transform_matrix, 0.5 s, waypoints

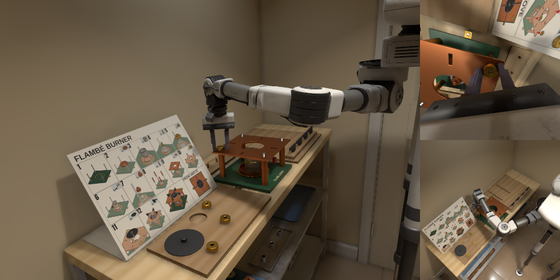R 714 226 135, 0 0 -100, 88 47 0, 36. Base. Camera 176 1033 482, 56 -77 -31, -82 -56 -10
matrix: -0.474 0.880 -0.001 0.714 0.880 0.474 0.003 0.226 0.003 0.000 -1.000 0.135; gripper: 0.036
base: 0.000 0.000 0.000

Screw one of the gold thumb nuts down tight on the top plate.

matrix: -0.995 -0.098 -0.004 0.714 -0.098 0.995 -0.001 0.226 0.004 0.000 -1.000 0.135
